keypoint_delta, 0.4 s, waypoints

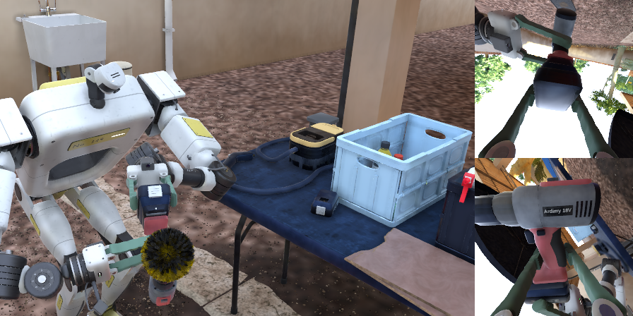R -149 643 953, 91 -13 40, -9 87 48, 43. L -169 560 1013, 26 -4 -97, 97 0 26, 72. Camera 849, 2 40 91, 100 -4 0

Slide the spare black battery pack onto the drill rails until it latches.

R499499497500508505502492495 L499500499532500509470500492
